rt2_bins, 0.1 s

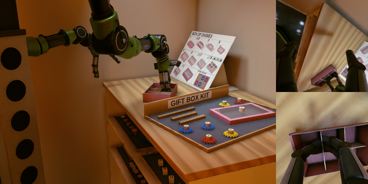R 601 -217 32, -5 -20 -98, -96 -26 10, 1, tips 0 -9 145, 12 8 146, -12 9 146. L 573 131 109, 33 -17 -93, 88 -29 37, 126, tips 0 75 146, 12 -74 147, -12 -74 147. Base. Camera -574 -872 413, 78 55 -28, 57 -82 -3

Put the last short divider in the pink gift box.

0 128 128 128 128 128 128 239 128 126 128 128 130 128 128 130 128 128 128 128 128 128 128 0 128 128 128 128 128 128 128 128 128 128 128 128
